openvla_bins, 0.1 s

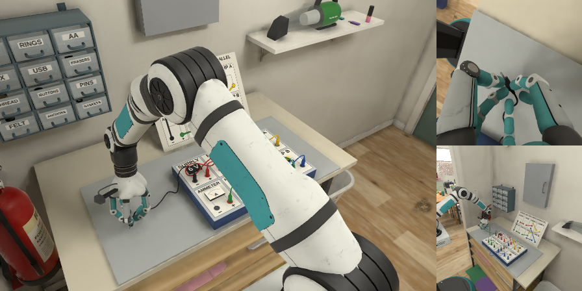R -250 212 935, 1 92 39, -8 -39 92, 36, tips 0 -26 133, 12 -2 141, 15 21 132, -15 21 132, -9 -2 139. Base. Camera 811, 1 -77 -63

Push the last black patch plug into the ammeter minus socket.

128 133 132 132 128 128 58 128 128 128 128 128 128 128 128 128 128 128 128 128 128 128 128 128 128
